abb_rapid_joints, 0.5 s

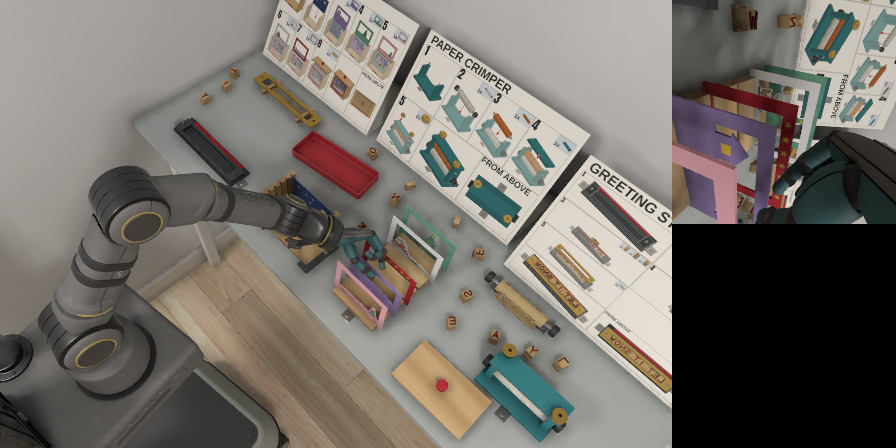R joints 13 29 -6 110 -104 33 63, 498 -276 113, -18 -78 -60, 98 -17 -8, 8, tips 13 25 105, 13 54 105, 5 37 62. Torso joints 543. Base. Camera 55 -513 1079, 42 32 -85, 61 -79 1
MoveAbsJ [13.2,29.2,-5.6,109.8,-103.6,32.7,62.9], vmax, fine, tool0;
g_MoveTo 7.6;
Set_thumb [12.7,25.0,104.7];
Set_index [13.1,53.6,105.3];
Set_middle [5.3,36.7,62.1];
Set_torso [542.8];
Set_base [0.0,0.0,0.0];

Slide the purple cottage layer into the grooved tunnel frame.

MoveAbsJ [13.2,30.5,-5.6,110.0,-105.8,32.9,65.6], vmax, fine, tool0;
g_MoveTo 3.9;
Set_thumb [12.8,28.0,104.6];
Set_index [13.1,51.3,105.3];
Set_middle [5.2,36.6,62.1];
Set_base [0.1,0.1,0.0];
